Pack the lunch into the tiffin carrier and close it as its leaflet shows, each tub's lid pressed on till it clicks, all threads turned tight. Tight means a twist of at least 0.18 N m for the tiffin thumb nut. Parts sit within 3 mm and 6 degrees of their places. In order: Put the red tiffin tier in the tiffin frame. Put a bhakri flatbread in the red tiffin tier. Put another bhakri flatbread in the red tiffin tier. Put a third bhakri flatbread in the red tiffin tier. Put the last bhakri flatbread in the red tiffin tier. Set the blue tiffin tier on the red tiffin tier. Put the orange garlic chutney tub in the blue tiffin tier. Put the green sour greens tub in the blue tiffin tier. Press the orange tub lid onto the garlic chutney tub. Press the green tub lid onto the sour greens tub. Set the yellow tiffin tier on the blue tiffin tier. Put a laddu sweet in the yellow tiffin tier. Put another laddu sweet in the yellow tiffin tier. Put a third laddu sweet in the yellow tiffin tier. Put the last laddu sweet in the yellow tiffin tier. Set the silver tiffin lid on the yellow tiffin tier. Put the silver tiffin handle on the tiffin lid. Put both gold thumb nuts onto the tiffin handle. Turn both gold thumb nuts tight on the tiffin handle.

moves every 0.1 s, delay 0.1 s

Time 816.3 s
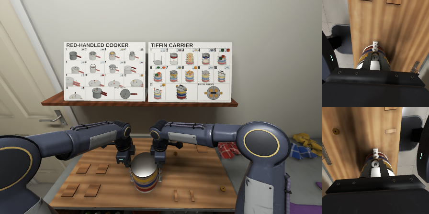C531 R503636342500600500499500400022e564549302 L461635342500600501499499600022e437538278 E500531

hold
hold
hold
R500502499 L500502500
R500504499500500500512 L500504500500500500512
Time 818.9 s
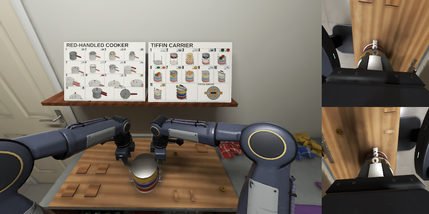C531 R503626342500600500499500400034e566547299 L462624342500600501498499600034e436537273 E500531

R504485510500500500503 L493484502500487500508
R508503520 L486495504500484500500
R511516529500501500500 L480500507500482500500
R510528534 L476503508500481500500
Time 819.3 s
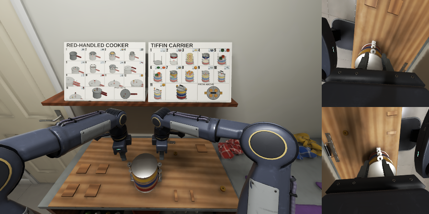C531 R506625350500600500499500400037e565549302 L456621344500600501477499597042e435537273 E500531

R507535535 L475503508500482500500
R505535537501501500500 L476502508500482500500
R503532539 L477502507500482500500
R502528542 L479502507500482500500
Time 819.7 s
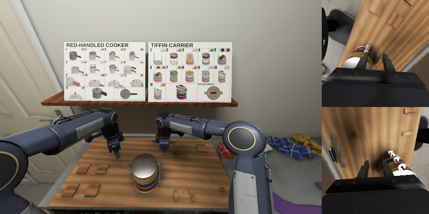C531 R508639366500600500498500400037e562559313 L446622348500600500452500588042e434537274 E500531

R503525545500501500500 L478502507500482500500
R502521547 L479502507500482501500
R502518547 L479502506500482501500
R502517547 L479502506500482500500
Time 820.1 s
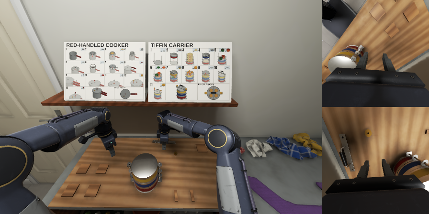C531 R508649386500600499497499400037e554574324 L437623351500600500430500571042e434538276 E500531

R502516543501501500500 L478502507500482500500
R502514534 L477502508500481500500
R501511522 L478501507500482500500
R500505511 L480501505500483500500
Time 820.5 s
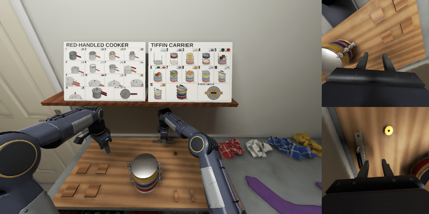C531 R509655400500600499496499400037e544590331 L427624354500600500414500550042e434540280 E500531

L484501505500485500500
R501499499 L489501504500488500500
L495502501500492500500
L499501500
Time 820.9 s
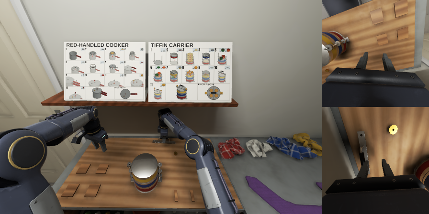C531 R509656402500600500496500400037e543592331 L422625356500600500406500534042e434541283 E500531

L500500499
hold
hold
R501500506504500500500
R501501513507501500500
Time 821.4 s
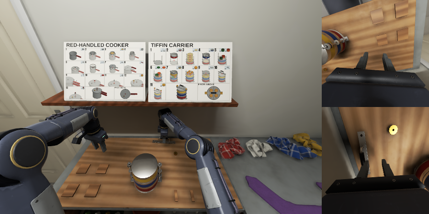C531 R509656402500600500496500400037e543591331 L422625356500600500406500533042e434541283 E500531

R501501516509501500500
R501501516509500500500
R502501516509500500500
R501503515508501500500
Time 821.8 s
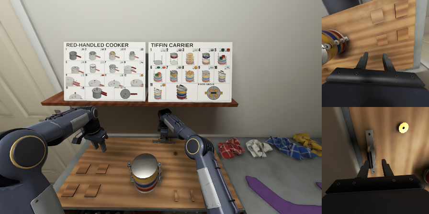C531 R509657409500599513495513401037e543591331 L422625356500600500406500533042e434541283 E500531

R501508509505501500500
R500513503
R501514499501500500500
R501511499
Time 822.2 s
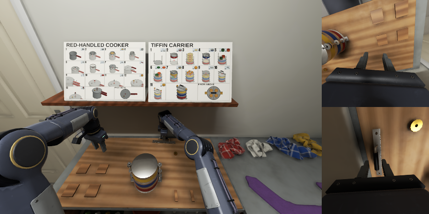C531 R509661413501598518494518402037e543594332 L422625356500600500406500533042e434541283 E500531

R501506499
hold
hold
R501499498500500500463
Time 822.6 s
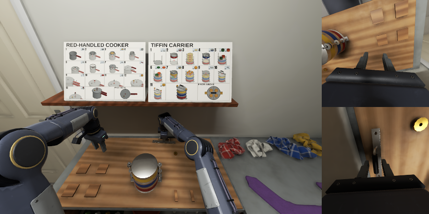C531 R509664413501598519494519402037e543594332 L422625356500600500406500533042e434541283 E500531

hold
hold
hold
hold
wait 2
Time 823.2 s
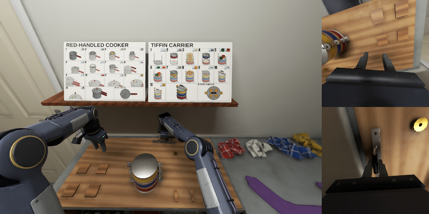C531 R509664413501598519494519402015e543594332 L422625356500600500406500533042e433541283 E500531

hold
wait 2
R501491495
R501483489500499500500
R503477476e521468491
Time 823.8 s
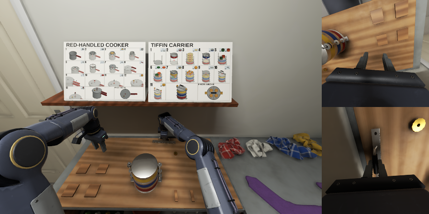C531 R509661411501598519495519402015e545590331 L422625356500600500406500533042e434541282 E500531

R504479462e529458485
R505479452e531453479
R506481449500499500500
R506480448
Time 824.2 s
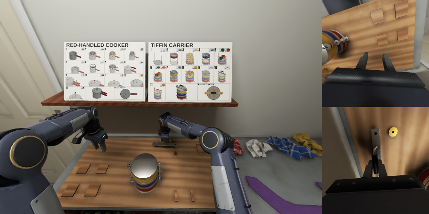C531 R511653394501598520496520402015e557571323 L422625356500600500406500533042e433541283 E500531

R507479448
R507476449
R506473451499499500500
R504468457
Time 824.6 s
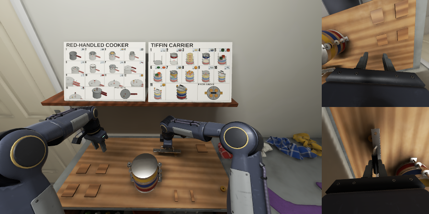C531 R514643373500598520496520402015e565556310 L422625356500600500406500533042e433541283 E500531

R502463465
R496458478499499501500
R488456488
R476461489500499500500
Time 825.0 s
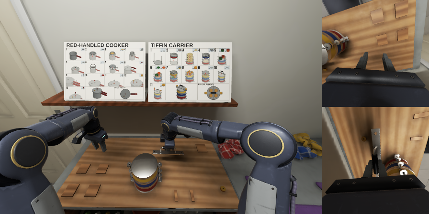C531 R512627363499598519498519402015e568548300 L421625356500600500406500533042e433541283 E500531

R467471484500499500500
R460483477500499500500 L500499499
R457490471
R458495468
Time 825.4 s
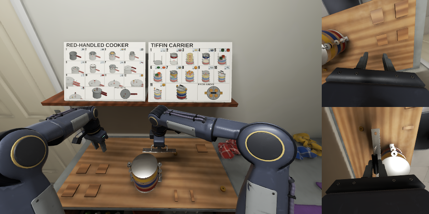C531 R497618354500598519499519402015e560546298 L422625356500600500406500533042e433541283 E500531

R462498469500499500500
R469500473
R480500481
R490500489500500501500
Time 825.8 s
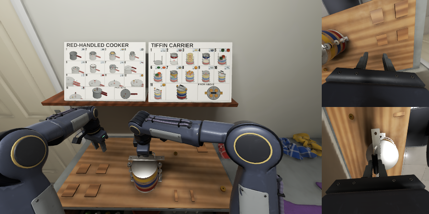C531 R484618343500598519500519402015e553545297 L422625356500600500406500533042e434541283 E500531

R497500496
R500499499
hold
R501499499
R501503499
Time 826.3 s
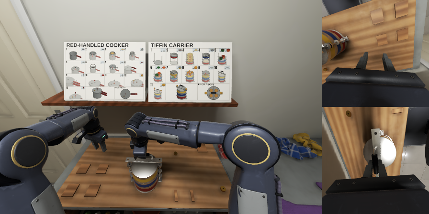C531 R482618342499598519500519402015e552545297 L422625356500600500406500533042e434541283 E500531

R501506499
R502508499
R501507499
R501508499
